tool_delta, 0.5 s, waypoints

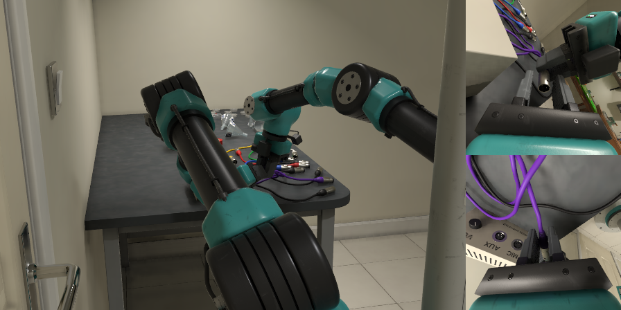R 82 461 1475, -25 97 6, 76 23 -60, 18. L 56 464 1440, 60 10 79, 65 -64 -41, 36. Camera 535, 0 27 96, 100 2 0

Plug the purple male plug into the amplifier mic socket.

R501492506507510519482 L528505439500500500500
